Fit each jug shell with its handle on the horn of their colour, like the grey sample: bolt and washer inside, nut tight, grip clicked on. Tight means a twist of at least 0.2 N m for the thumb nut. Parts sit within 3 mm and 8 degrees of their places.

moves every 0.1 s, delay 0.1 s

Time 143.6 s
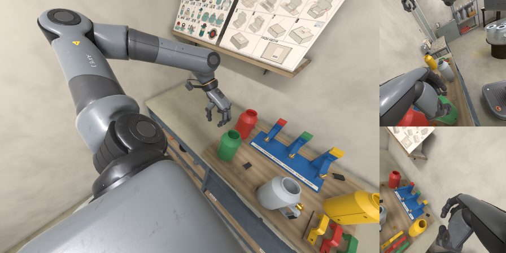C550 R663535241500600499546501589007t517530607i525563609m506544575r487540566e615550171 L532601342494599489415500553031t517477624i526430624m506430624r487460566e436525332 E553550

B494499521
L502500499 B497499511
R501501498500501500500 L502500499500501500500
R502501498
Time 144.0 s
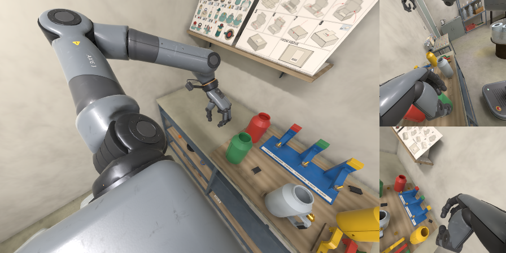C550 R663535240500600499546501589007t517530607i525563609m506544575r487540566e615550170 L532601342494599489415501553031t517477624i526430624m506430624r487460566e438525333 E553550

hold
hold
L499499500
hold
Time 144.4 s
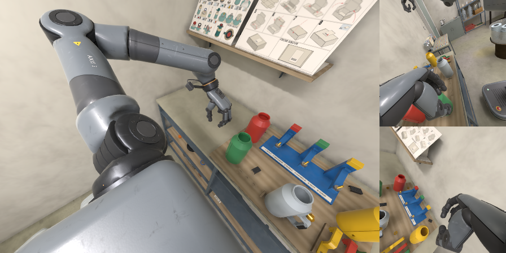C550 R663536240500600499547501588007t517530607i525563609m506544575r487540566e614550169 L532601342494599489415500553031t517477624i526430624m506430624r487460566e438525333 E553550

hold
hold
hold
B500500500 E493499
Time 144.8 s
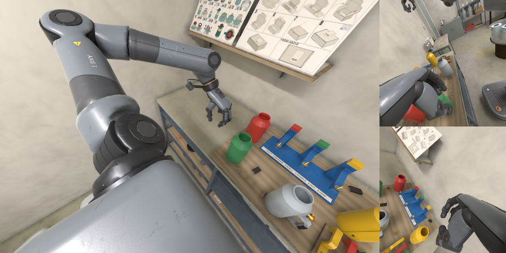C550 R663535240500600499547501588007t517530607i525563609m506544575r487540566e614550169 L532601342494599489415501553031t517477624i526430624m506430624r487460566e438525333 E553550

E471496
E439491
E405486
E379482
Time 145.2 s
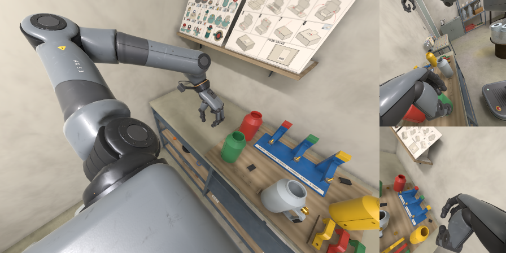C549 R659536263500600499533501594007t517530607i525563609m506544575r487540566e622551186 L515601345495599488408500540031t517477624i526430624m506430624r487460566e423525322 E545549

E363480
E361480
E373482
E399485
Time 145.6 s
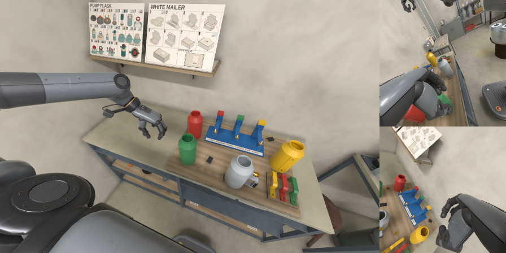C544 R615538341500600499477501597007t517530607i525563609m506544575r487540566e625553255 L450603331502599488401500484031t517477624i526430624m506430624r487460566e385527262 E512544

E434490
hold
hold
hold
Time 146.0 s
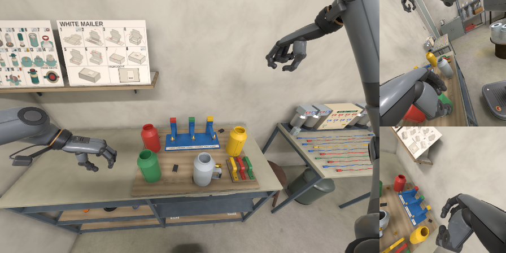C542 R578539368500600499450501587007t517530607i525563609m506544575r487540566e612554289 L422604311506599489410500457031t517477624i526430624m506430624r487460566e380528227 E496541

hold
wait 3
Lt500502500i500497501m500499500
Lt500511502i501487503m500492502r500501508
Lt500524501i502475501m500479502r500495532
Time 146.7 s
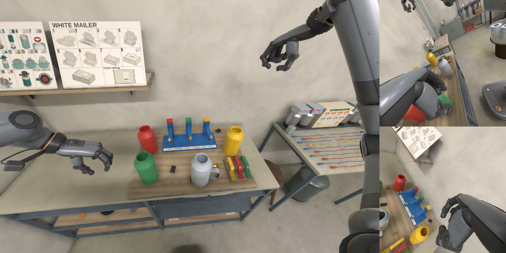C541 R577539368500600499450501586007t517530607i525563609m506544575r487540566e612554289 L422604310506599489410500456037t517480624i526425626m506428625r487460568e380528226 E495541

Lt500531499i503473499m500471501r498464552
Lt500525496i502478496m500472498r495436544
Li501488497r495440521
Lr497471503
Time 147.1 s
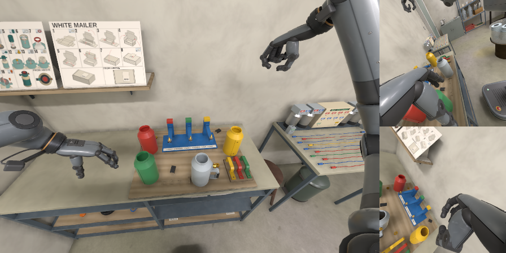C541 R577539368500600499450501586007t517530607i525563609m506544575r487540566e612554289 L422604310506599489410500456096t516511622i529398625m506395625r483405623e380528226 E495541

Lr499488498
Lm500499500
Lt500501500
L500500502t500495502i500503500m500505500r500504500
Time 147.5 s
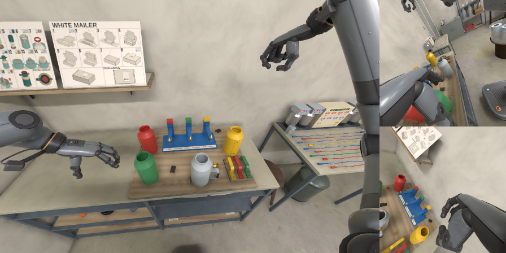C541 R577539368500600499450501586007t517530607i525563609m506544575r487540566e612554289 L422604310506599489410500456096t516513621i529396624m506393624r482394621e380528226 E495541

L501499508500498500500
L502498517500495501500i500502500m500505500
L502500531501492502500i500495498
L503503542502489502500i501494498
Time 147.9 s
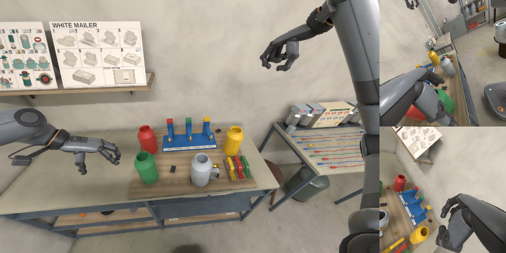C541 R577539368500600499450501586007t517530607i525563609m506544575r487540566e612554290 L422604318505599490413499450090t517508623i528403626m506398624r483399621e379532231 E495541

L505506550502486502500
L505509555502485502500
L505512556502485503500
L505513555502485503500
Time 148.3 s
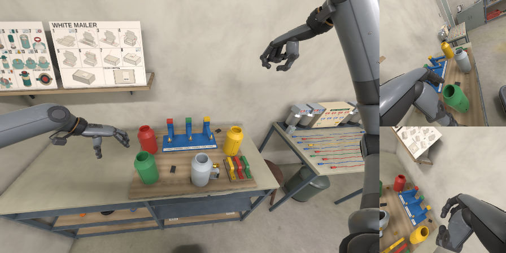C541 R577539368501600499450501586007t517530607i525563609m506544575r487540566e612554289 L424607340504600492426498433091t517507623i528401626m506399624r483399621e378543245 E495541

L506514554502485502500e509520539
L506516554503485502500
L505516554503485503500
L505518554503485502500
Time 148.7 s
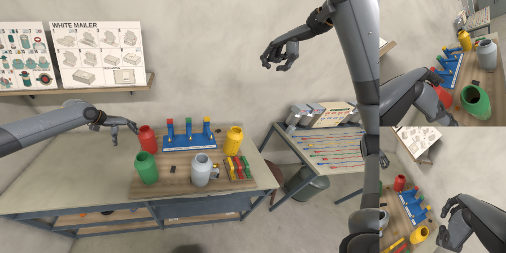C541 R577539368501600499450501586007t517530607i525563609m506544575r487540566e612554289 L427614363503600495442497418091t517507623i528401626m506399624r483399621e383552263 E495541

L505519554503485502500
L505520553503485502500
L505521552503485502500e532517539
L505523550503486502500e536515536
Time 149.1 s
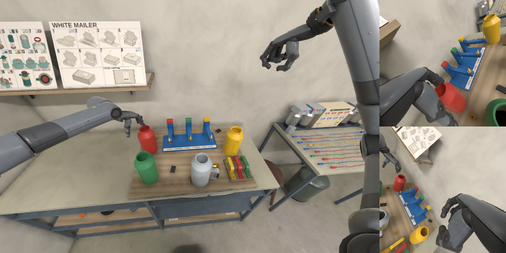C541 R577539368501600499450501586007t517530607i525563609m506544575r487540566e612554289 L429622386502600498461499408091t517507623i528401626m506399624r483399621e395560279 E495541

L504522546503487502500
L503521539502489502500
L502516527502493501500
L501511515502496501500
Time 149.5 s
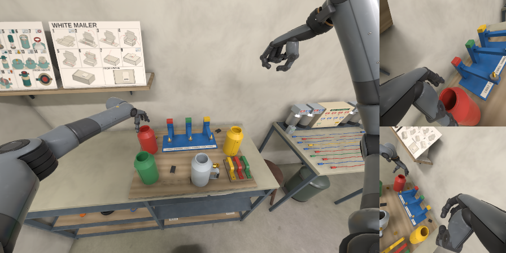C541 R577539368500600499450501586007t517530607i525563609m506544575r487540566e611554289 L430631402501600500476500403091t517507623i528401626m506399624r483399621e410566291 E495541

L499505506
hold
L499500500
hold
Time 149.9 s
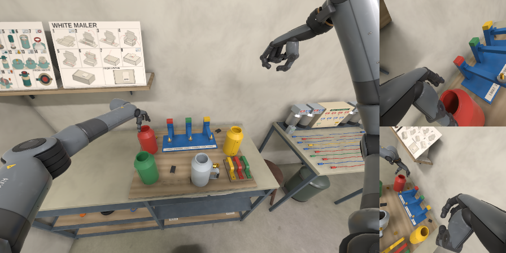C541 R577539368500600499450501586007t517530607i525563609m506544575r487540566e612554290 L430632405500600501477501403091t517507623i528401626m506399624r483399621e413567293 E495541

hold
hold
L500503500500499500500
L500506500
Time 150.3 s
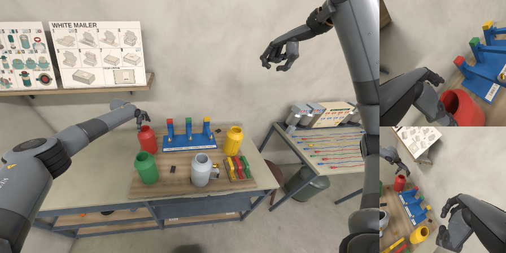C541 R577539368500600499450501586007t517530607i525563609m506544575r487540566e611554289 L430632405500600501478501402091t517507623i528401626m506399624r483399621e413568293 E495541

L500512500
L500516500
L501518500
L501517500
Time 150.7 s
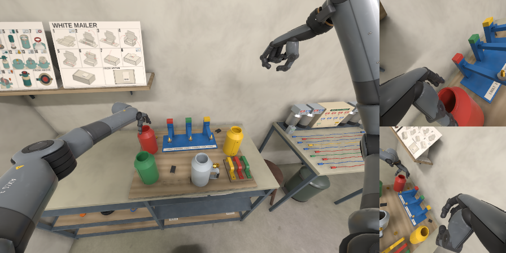C541 R577539368500600499450501586007t517530607i525563609m506544575r487540566e612554289 L431639405500600501478501402091t517507623i528401626m506399624r483399621e416571293 E495541

L500512500
L500506500
hold
hold
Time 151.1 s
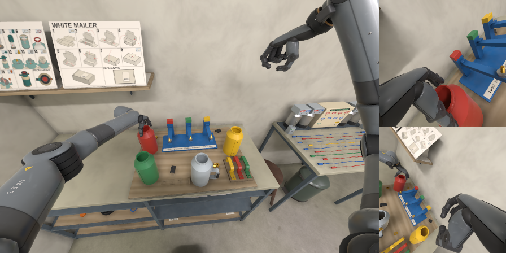C541 R577539368500600499450501586007t517530607i525563609m506544575r487540566e612554289 L431642405500600501478501402091t517507623i528401626m506399624r483399621e418573294 E495541

Lt500496500i500499499m500503500r500502500
L500500500t500494500i500501499m500505500r500504500
Li500501499m500505500r500504500
Lt500495500i500499498m500505500r500504500
Lt500495500m500505500r500504500
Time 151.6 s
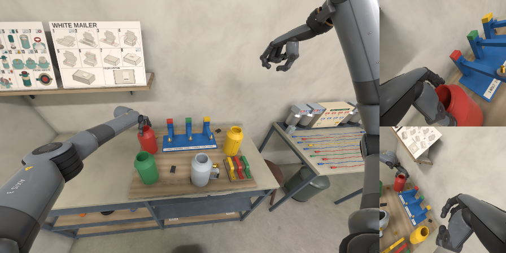C541 R577539368500600499450501586007t517530607i525563609m506544575r487540566e612554289 L431642405500600501478501402080t517501624i528406627m506404624r483403621e418573294 E495541

Lt500495500m500505500r500504500
Lt500495500i500501499m500505500r500504500
Lt500495500i500505500m500505500r500504500
Lt500495500i499506500m500505500r500504500
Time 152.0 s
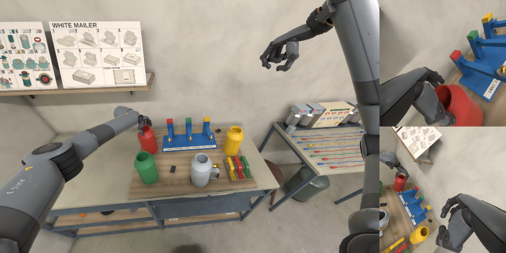C541 R577539368500600499450501586007t517530607i525563609m506544575r487540566e612554289 L431642405500600501478501402072t517496624i528404625m506410624r483408621e418573294 E495541

Lt500495500i499506500m500505500r500505500
Lt500501500i499505500m500500501r500505500
Li499506500r500505500
Li499505500r500505500
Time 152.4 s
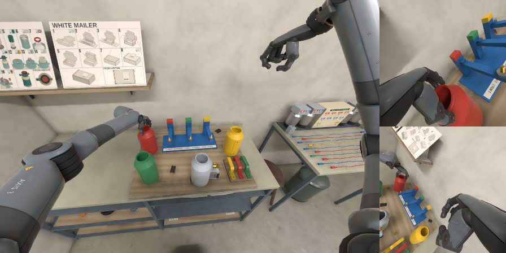C541 R577539368500600499450501586007t517530607i525563609m506544575r487540566e612554289 L431642405500600501478501402067t517495624i527412625m506411625r484413621e418573294 E495541

Li500505500m500500499r500505500
Lt500490500i500505500m500502499r500503500
Lt502467496i499517499m500509499
Lt504448486i498528495m500515498
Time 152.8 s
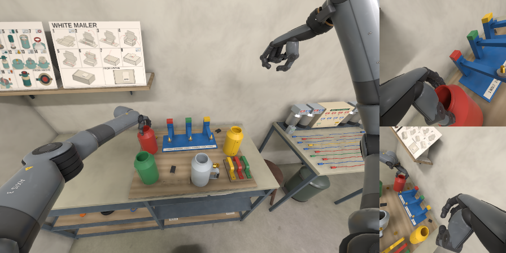C541 R577539368500600499450501586007t517530607i525563609m506544575r487540566e612554289 L431642405500600501478501402063t517494624i527416625m506411624r484418621e418573294 E495541

Lt506444481i497533493m500518497
Lt507444480i497536491m500522496r501509499
hold
Lt508445479m500523496
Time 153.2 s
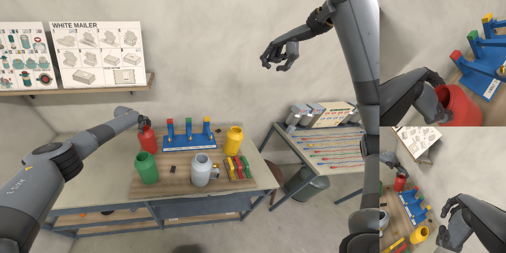C541 R577539368500600499450501586007t517530607i525563609m506544575r487540566e612554289 L431642405500600501478501402060t515490624i527416625m506411625r484419621e418573294 E495541

Lt508444479i497536491r501509499
hold
L500499499
L500496500
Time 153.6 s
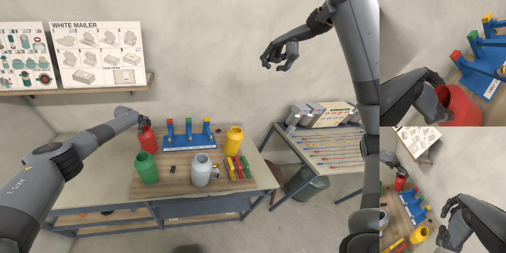C541 R577539368500600499450501586007t517530607i525563609m506544575r487540566e612554289 L431642405500600501478501402060t516490624i527416625m506412625r484420621e418573294 E495541

L499491500500499500500
L499484501500496500500
L499481502500493500500
L499481503500489500500
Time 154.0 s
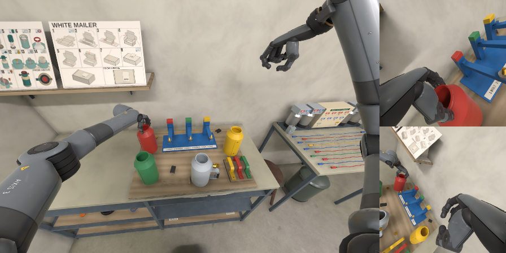C541 R577539368500600499450501586007t517530607i525563609m506544575r487540566e612554289 L430638405500600501482501402060t516490624i527416625m506412625r484420621e415570293 E495541

L498485504501485500500e496491501
L498492505501484500500
L498499505500486500500
L499508503500490500500
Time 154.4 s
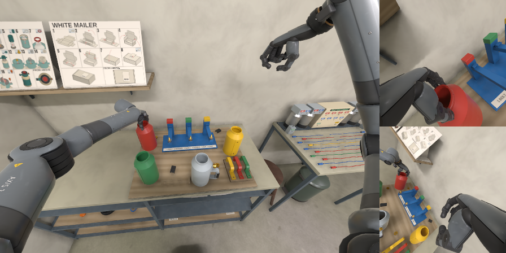C541 R577539368500600499450501586007t517530607i525563609m506544575r487540566e612554289 L429633407500600502503502400060t516490624i527416625m506412625r484420621e416568294 E495541

L500512501500494500500
L499512500
L500508500
hold
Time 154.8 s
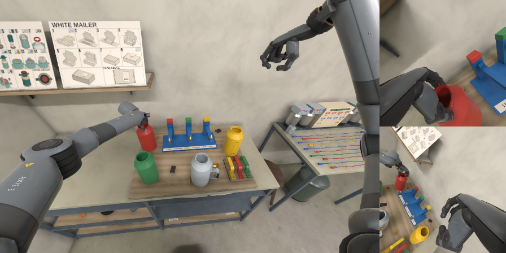C541 R577539368500600499450501586007t517530607i525563609m506544575r487540566e612554289 L429638408501600501511501401060t516490624i527416625m506412625r484420621e419571295 E495541

L500500499500500501500
hold
hold
hold
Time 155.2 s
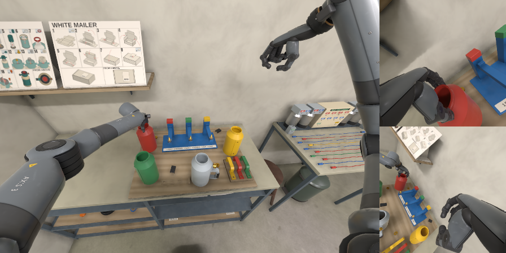C541 R577539368500600499450501586007t517530607i525563609m506544575r487540566e612554289 L429639408500600501511501401060t516490624i527416625m506412625r484420621e419571295 E495541

hold
hold
L501498499
hold
hold
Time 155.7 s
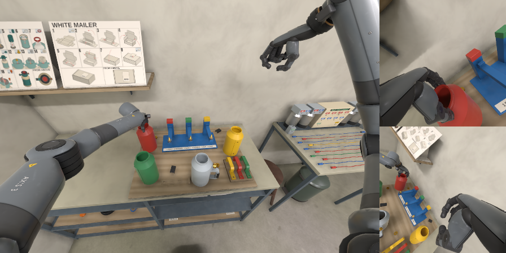C541 R577539368500600499450501586007t517530607i525563609m506544575r487540566e612554289 L429638408500600501511501401060t516490624i527416625m506412625r484420621e419571295 E495541

hold
L500501500
L500503500
L500505500
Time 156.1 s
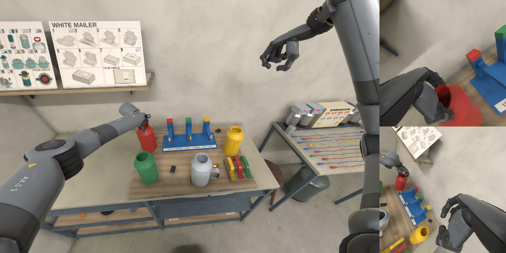C541 R577539368500600499450501586007t517530607i525563609m506544575r487540566e612554289 L429639408500600501511501401060t516490624i527416625m506412625r484420621e419571295 E495541

L499506500
L499505499
L500503499
hold
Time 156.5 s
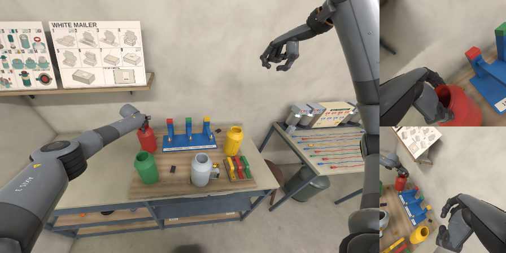C541 R577539368500600499450501586007t517530607i525563609m506544575r487540566e612554289 L429642408500600501511501401060t516490624i527416625m506412625r484420621e421573295 E495541

hold
hold
L500500500t503469495i499519498m500511499r500504499
Lt500499500i500501500m500501500r500501500
Lt500501500i500499500m500499500r500499500
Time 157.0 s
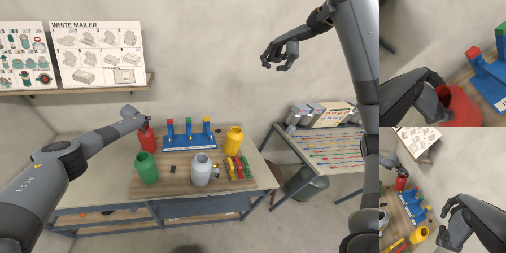C541 R577539368500600499450501586007t517530607i525563609m506544575r487540566e612554289 L429642408500600501511501401061t517491624i527416625m506412625r484420621e421573295 E495541

Lt500501500i500498500m500498500r500498500
Lt500500499i500498500m500498500r500497500
Lt500501500i500498500m500497500r500497500
Lt500508499i501492500m500491500r499491500
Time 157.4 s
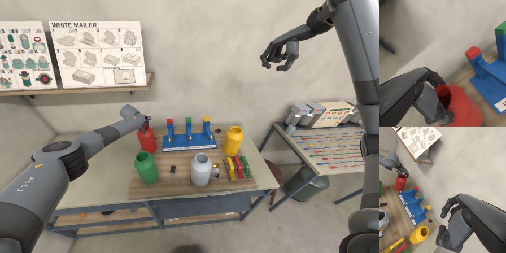C541 R577539368500600499450501586007t517530607i525563609m506544575r487540566e612554289 L429642408500600501511501401066t516494623i527413625m506409625r484417621e421573295 E495541

Lt500512500i501486500m500487500r499487500
Lt501512500m500486500r499486500
Lt501506500m500493500
Li500499500m500499500
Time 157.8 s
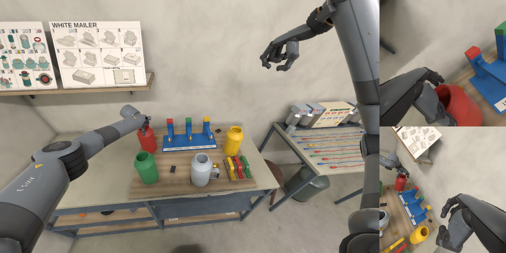C541 R577539368500600499450501586007t517530607i525563609m506544575r487540566e612554289 L429642408500600501511501401094t517507623i529399625m506394625r483402621e421573295 E495541

Lt500499500i500502500m500503500r500499500
Li500503500m500504500
Lt500499500i500502500m500504500
Lm500504500
hold
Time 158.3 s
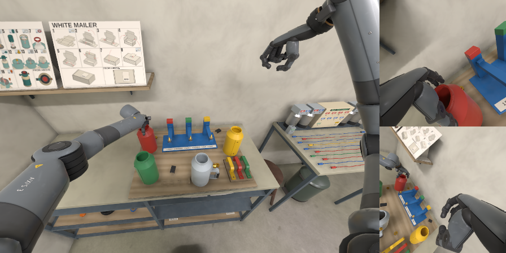C541 R577539368500600499450501586007t517530607i525563609m506544575r487540566e612554289 L429642408500600501511501401089t517505624i528402625m506399625r483401621e421573295 E495541

L500497500
L500493500
L500487500
L500482500
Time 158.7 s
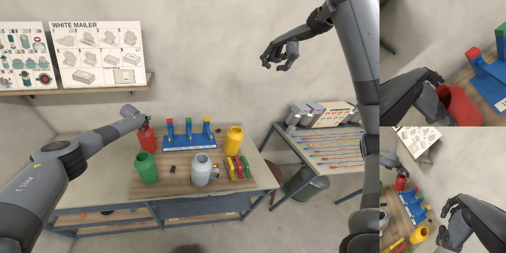C541 R577539368500600499450501586007t517530607i525563609m506544575r487540566e612554289 L429640408500600501511501401087t517505623i528402625m506401625r483401621e420572295 E495541

L500480500
L500484499
L499491499
L500497500
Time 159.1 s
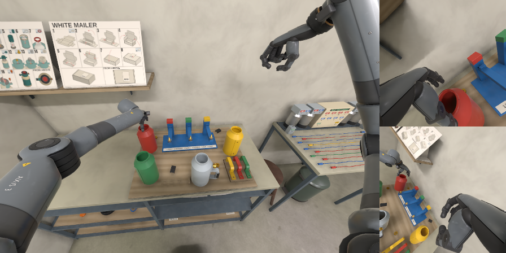C541 R577539368500600499450501586007t517530607i525563609m506544575r487540566e612554289 L429633408499600501511501401087t517505623i528402625m506401625r483401621e417569295 E495541

hold
hold
hold
L504498497500502500500t500502500i500498500m500499500r500498500
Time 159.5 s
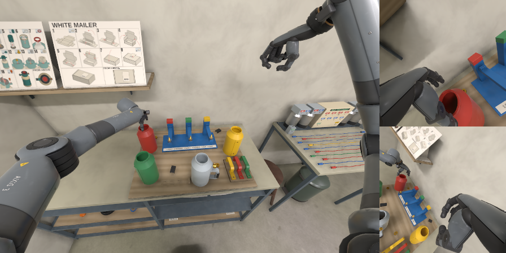C541 R577539368500600499450501586007t517530607i525563609m506544575r487540566e612554289 L429633408500600501511501401087t517505623i528402625m506401625r483401621e417569294 E495541

L510495493500505500500e490493496
L517492488500509500500
L524490483500514500500
L530491479500517500500
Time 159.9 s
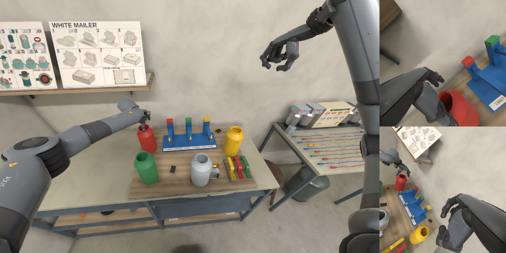C541 R577539368500600499449501586007t517530607i525563609m506544575r487540566e612554289 L436630403499600501498501400091t517507623i529400625m506400625r483399621e411566292 E495541

L533493477500518500500
L535495476499519500500
L535495476499520499500
L534496477499519499500
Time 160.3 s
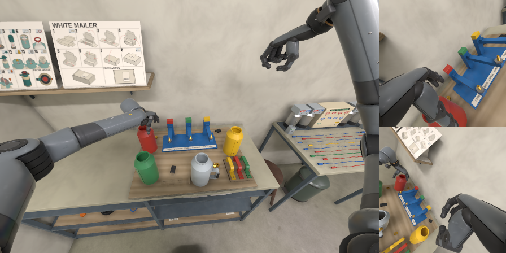C541 R577539368500600499449501586007t517530607i525563609m506544575r487540566e612554289 L451627393499600502470501405091t517507623i528400625m506400625r483399621e405564289 E495541

L534497477499519500500e496494498
L534497477500519500500e498494500
L535497476500519500500
L535498476499519499500
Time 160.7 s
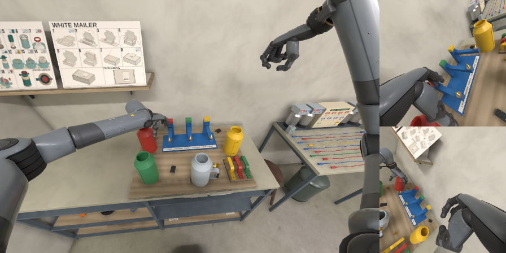C541 R577539368500600499449501586007t517530607i525563609m506544575r487540566e612554289 L466626383499600502444501417091t517507623i528400625m506400625r483399621e404562288 E495541

L534499477499519499500
L535499477499519500500
L535500476500519500500
L534500477500519500500
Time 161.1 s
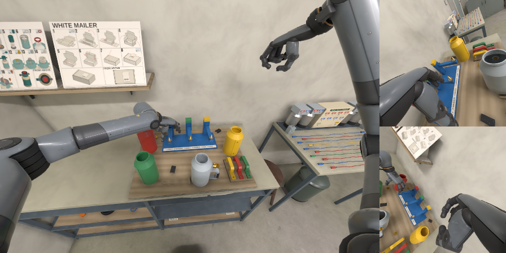C541 R577539368500600499450501586007t517530607i525563609m506544575r487540566e612554289 L481626373500600502423501436091t517507623i528400625m506400625r483399621e406563289 E495541

L534501476499519500500
L535501477499519499500
L534501477500519499500e512500508
L534502477500519500500
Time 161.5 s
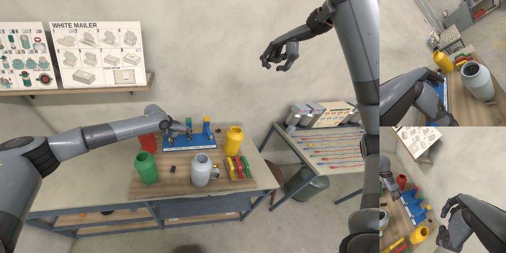C541 R577539368500600499450501586007t517530607i525563609m506544575r487540566e612554289 L496627363500600501408501461091t517507623i528400625m506400625r483399621e410564292 E495541

L534503476500519500500
L534504476499519500500
L534505477499519500500
L531506479500517500500
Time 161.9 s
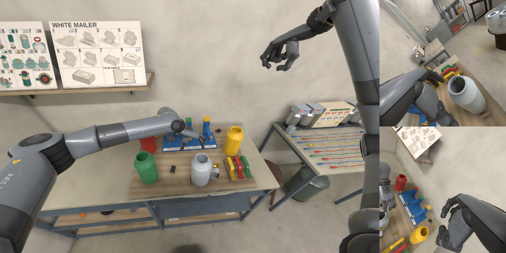C541 R577539368500600499450501586007t517530607i525563609m506544575r487540566e612554289 L511628353500600501401500489091t517507623i528400625m506400625r483399621e418566296 E495541

L527507481500515500500
L520507486500511500500
L513506491500507500500
hold
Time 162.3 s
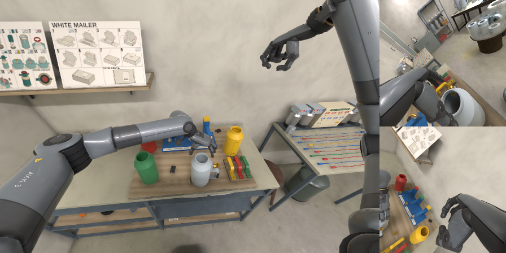C541 R577539368500600499450501586007t517530607i525563609m506544575r487540566e611554289 L520631347500600501400500506091t517507623i528400625m506400625r483399621e425569298 E495541

L501501499500501499500
L499500500
L500500500500500500500
L500500500
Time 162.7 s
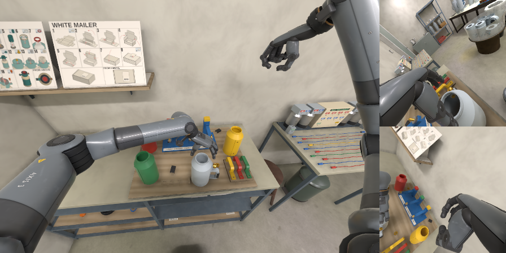C541 R577539368500600499450501586007t517530607i525563609m506544575r487540566e612554289 L520631347500600501400500507091t517507623i528400625m506400625r483399621e426569298 E495541

L500503500
L499506499
L498512499
L498517499e502505499
